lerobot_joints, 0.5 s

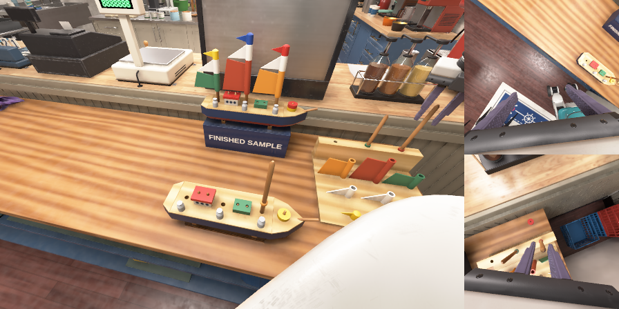R joints 139 98 -109 56 -119 100 -152, 241 -817 221, 5 -20 -98, -96 -26 0, 32. L joints 151 30 -123 64 134 -116 29, 434 270 517, 0 0 -100, 0 -100 0, 128. Torso joints 363. Base. Head -32 44. Camera 140 -44 546, 61 -38 -69, -53 -85 0
{"right_j1.pos": 139.4, "right_j2.pos": 97.7, "right_j3.pos": -109.4, "right_j4.pos": 55.8, "right_j5.pos": -119.0, "right_j6.pos": 100.0, "right_j7.pos": -151.9, "right_grip.pos": 25, "left_j1.pos": 150.8, "left_j2.pos": 30.4, "left_j3.pos": -122.6, "left_j4.pos": 63.8, "left_j5.pos": 134.2, "left_j6.pos": -115.5, "left_j7.pos": 28.5, "left_grip.pos": 100, "t1.pos": 363.1, "forward.pos": 0.0, "left.pos": 0.0, "turn_left.pos": 0.0, "pan.pos": -32.2, "tilt.pos": 44.0}

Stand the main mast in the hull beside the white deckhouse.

{"right_j1.pos": 135.3, "right_j2.pos": 98.6, "right_j3.pos": -115.0, "right_j4.pos": 53.5, "right_j5.pos": -113.0, "right_j6.pos": 91.4, "right_j7.pos": -151.4, "right_grip.pos": 25, "left_j1.pos": 150.8, "left_j2.pos": 30.4, "left_j3.pos": -122.6, "left_j4.pos": 63.8, "left_j5.pos": 134.1, "left_j6.pos": -115.5, "left_j7.pos": 28.5, "left_grip.pos": 100, "t1.pos": 363.2, "forward.pos": 0.0, "left.pos": 0.0, "turn_left.pos": 0.0, "pan.pos": -32.1, "tilt.pos": 43.9}
